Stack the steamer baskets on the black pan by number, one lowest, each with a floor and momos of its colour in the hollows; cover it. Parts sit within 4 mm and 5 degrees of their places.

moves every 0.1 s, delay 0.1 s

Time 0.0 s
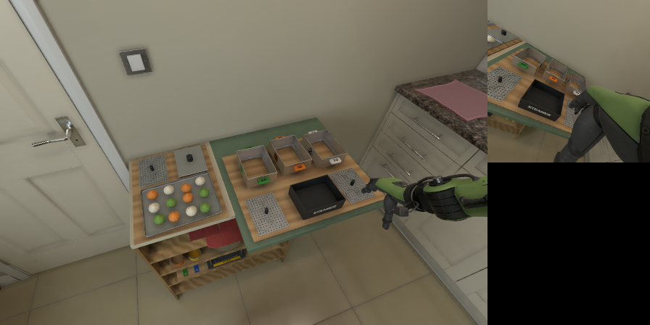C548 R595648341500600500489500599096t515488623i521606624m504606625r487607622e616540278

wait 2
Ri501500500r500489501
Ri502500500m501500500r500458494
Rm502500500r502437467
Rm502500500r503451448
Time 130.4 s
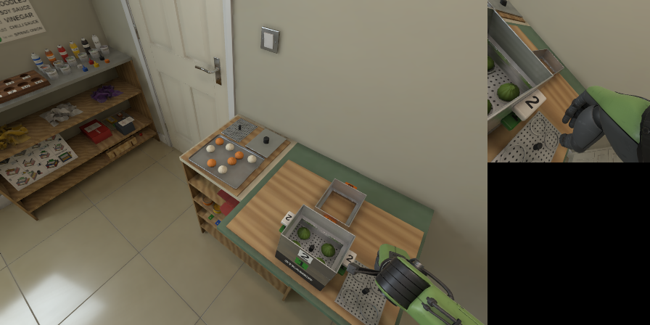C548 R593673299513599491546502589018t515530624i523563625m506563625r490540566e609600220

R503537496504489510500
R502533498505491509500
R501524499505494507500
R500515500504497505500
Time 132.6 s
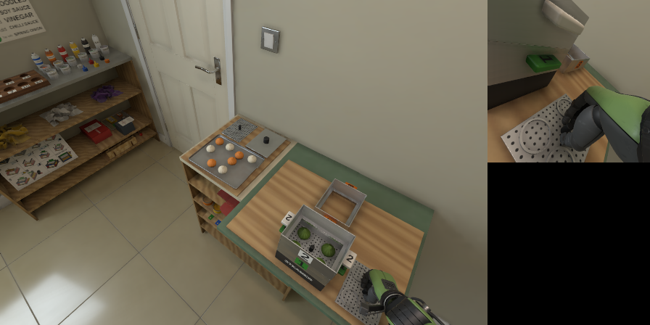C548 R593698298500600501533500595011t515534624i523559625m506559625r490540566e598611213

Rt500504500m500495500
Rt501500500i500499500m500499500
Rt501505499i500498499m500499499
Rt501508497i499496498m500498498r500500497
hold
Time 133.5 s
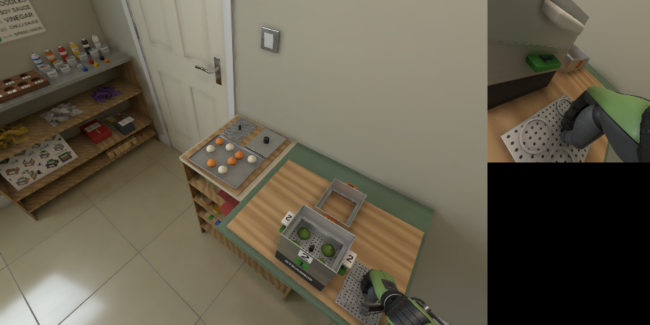C548 R593698298500600501533500595006t515535624i524557626m507556626r490540561e598611213

R500499500
R500494500499501499500
R501487501499502499500r500501499
R506476506499505498500
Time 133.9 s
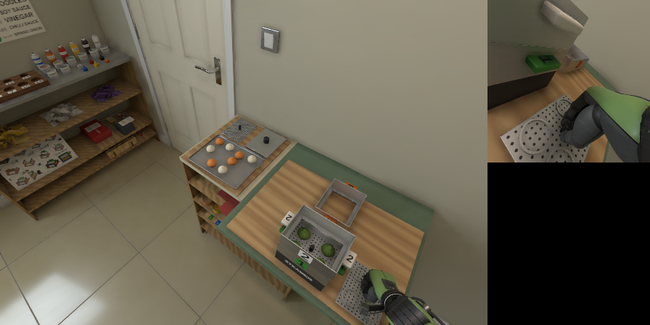C548 R593696299501600500534500594006t515535625i524557626m507556626r490540559e599609214

R512468511499509496500
R518465516499514495500r500501499
R522468520500517494500
R523470521502518494500
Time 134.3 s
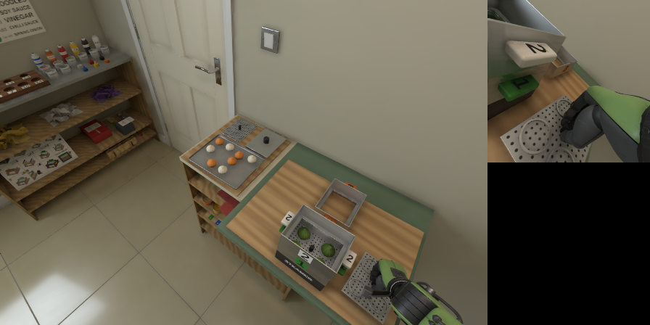C548 R599684303506600498548499588006t515535625i524557626m507556626r490542558e607603220

R522472521503519494500
R523473519503519494500
R522473518503519494500
R519471518504518494500
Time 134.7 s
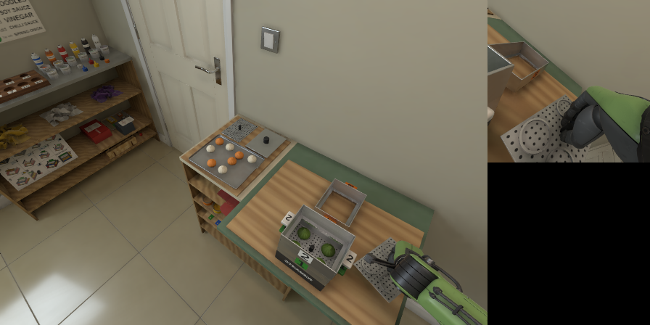C548 R609673312514599499569491572006t515535625i524557626m507556626r490542557e609602229

R514468519504516494500
R505467516503513495500
R494466511503509497500
R478467505502506500500
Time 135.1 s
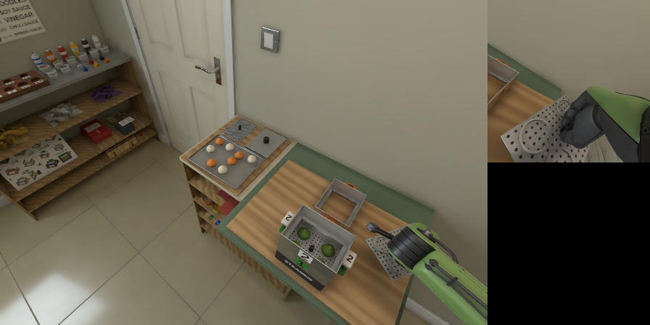C548 R613660319520598500582483554006t515535625i524557626m507556626r490542557e609604236

R466467500502503502500
R459470498501500504500
R459475498501498505500
R465484503501497506500
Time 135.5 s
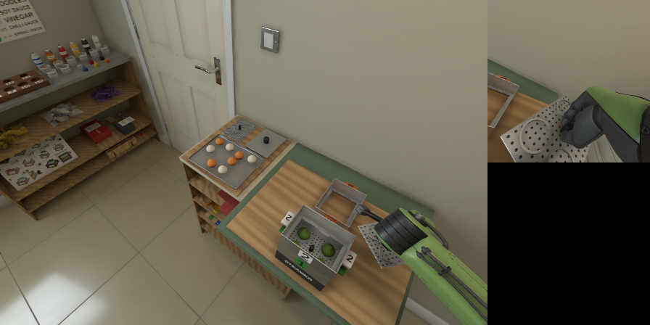C548 R597646319516599503584485552006t515535625i524557626m507556626r490542557e604610240

R475494509502497506500
R487505516501499506500
R495513520501501505500
R500514518500502504500
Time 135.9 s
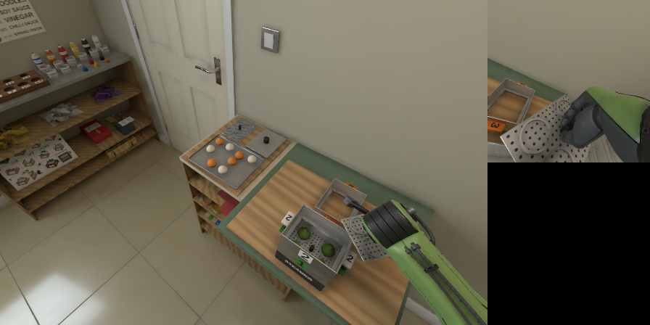C548 R590646324508600505584490553006t515535625i524557626m507556626r490542557e597617244

R502510513
R501504506499501501500
R500501501
R500500499500500500500
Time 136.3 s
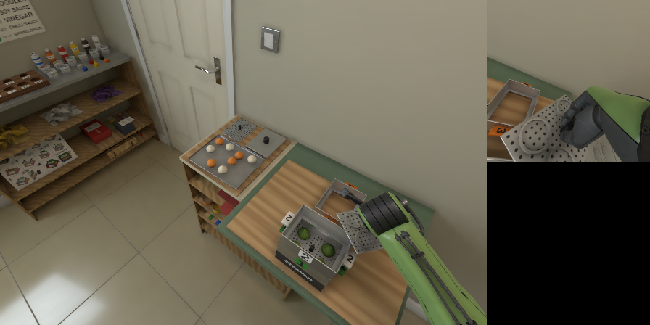C548 R590649328505600503586494551006t515535625i524557626m507556626r490542557e594619246

hold
B501500500
B504500505
B509500514
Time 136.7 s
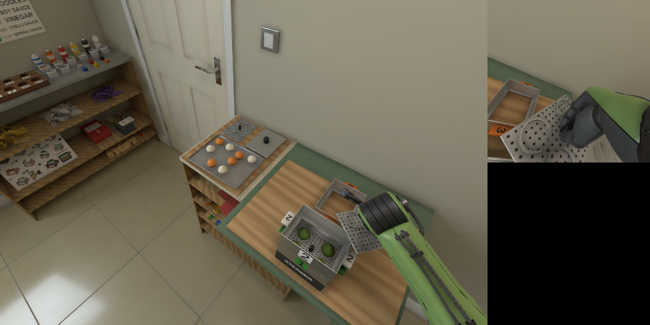C548 R591649328505600504585493552006t515535625i524557626m507556626r490542557e595619246

B517500528
R498500503 B524501543
B531502558
B536503569
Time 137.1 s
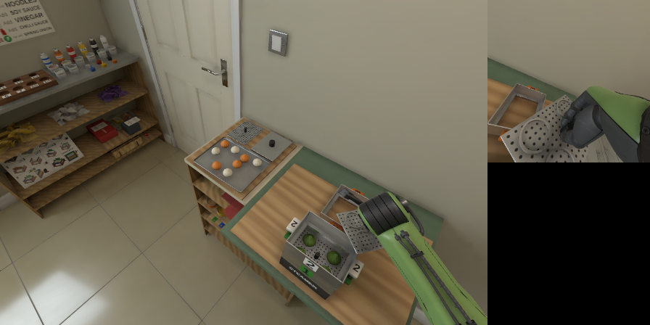C548 R590649329505600504585494552006t515535625i524557626m507556626r490542557e593619251

B542504576
B547505582
R498499501 B550506586
B553506587
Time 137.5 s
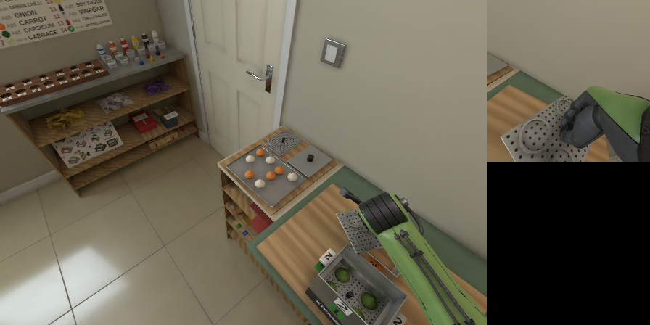C548 R590649329505600504585494552006t515535625i524557626m507556626r490542557e593619252

B555507588
B556507587
B556507586
B555507581
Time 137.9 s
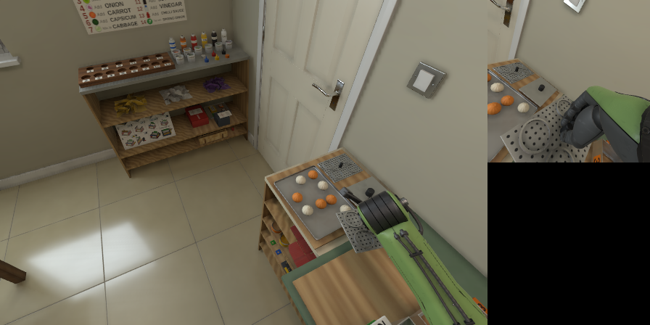C548 R590649328505600504585494552006t515535625i524557626m507556626r490542557e593619252

B552506577
B549506570
B545505563
B541504556
